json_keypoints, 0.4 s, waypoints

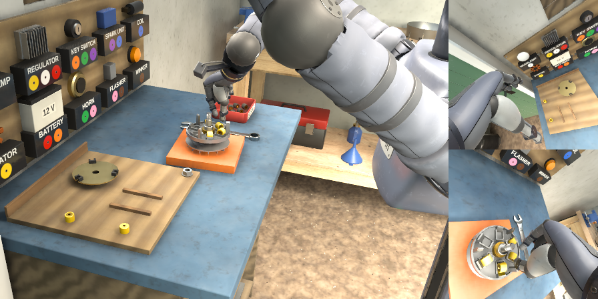R 498 -189 106, -11 -10 -99, 68 -74 0, 8, tips 15 30 124, 15 63 126, 7 43 67, -10 42 59, -21 40 54. L 579 119 444, 0 0 -100, -100 -9 0, 96, tips 15 12 123, 21 -106 124, 4 -106 125, -13 -107 122, -28 -104 102. Base. Camera 331 877 570, 12 -88 -46, -98 -17 6
{"right": {"points": [512.1, -176.8, 224.9, 489.0, -178.5, 106.4, 507.9, -199.1, 106.3], "thumb": [15.0, 30.0, 124.2], "index": [15.3, 63.1, 125.6], "middle": [6.8, 42.7, 67.5], "ring": [-9.8, 41.5, 59.3], "little": [-21.4, 39.7, 54.4]}, "left": {"points": [579.4, 119.5, 563.5, 521.4, 114.0, 443.6, 637.0, 124.4, 443.4], "thumb": [15.1, 12.0, 123.1], "index": [21.1, -105.6, 124.2], "middle": [4.0, -106.2, 125.3], "ring": [-12.6, -106.9, 121.5], "little": [-28.1, -104.4, 102.2]}, "base": [0.0, 0.0, 0.000]}

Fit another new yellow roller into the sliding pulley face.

{"right": {"points": [512.1, -175.7, 230.6, 486.8, -175.1, 112.1, 510.1, -200.5, 112.0], "thumb": [15.0, 25.2, 124.2], "index": [15.3, 68.6, 125.6], "middle": [6.3, 43.1, 70.0], "ring": [-9.8, 40.3, 65.6], "little": [-21.7, 39.9, 58.5]}, "left": {"points": [579.7, 119.4, 563.3, 521.7, 114.0, 443.5, 637.2, 124.4, 443.2]}}
